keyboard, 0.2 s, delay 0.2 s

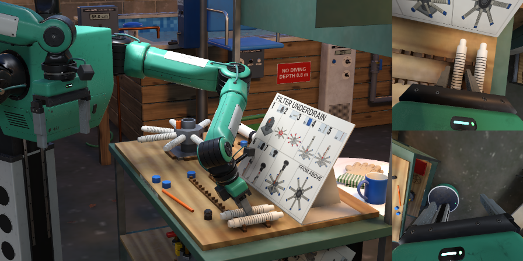R -277 343 1153, 0 100 0, -55 0 -83, 110. L 135 659 1460, 43 88 18, 37 1 -93, 37. Base. Camera 698, 0 28 96, 100 1 0

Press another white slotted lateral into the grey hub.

L> d1 x37
